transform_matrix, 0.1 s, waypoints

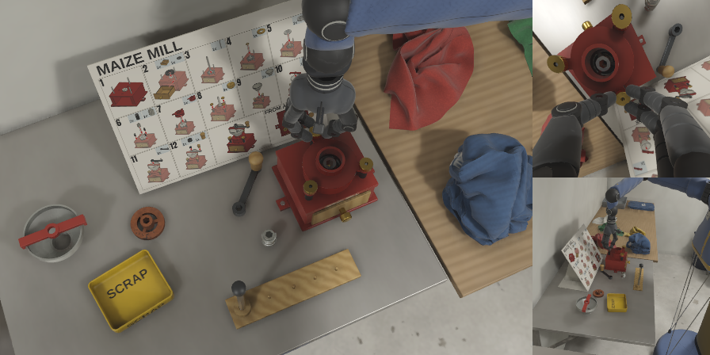R 691 -289 142, 0 0 -100, 66 75 0, 13, tips 0 -19 176, 15 16 177, -15 16 177. Base. Camera 249 66 1213, 35 -19 -92, -50 -86 -1
matrix: -0.753 0.658 0.001 0.691 0.658 0.753 0.001 -0.289 0.000 0.001 -1.000 0.142; gripper: 0.013; thumb: 0.000 -0.019 0.176; index: 0.015 0.016 0.177; middle: -0.015 0.016 0.177
base: 0.000 0.000 0.000

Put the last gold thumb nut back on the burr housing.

matrix: -0.060 0.998 0.000 0.690 0.998 0.060 0.002 -0.286 0.002 0.000 -1.000 0.142; gripper: 0.000; thumb: 0.000 -0.009 0.171; index: 0.015 0.007 0.174; middle: -0.015 0.009 0.175
base: 0.000 0.000 -0.001
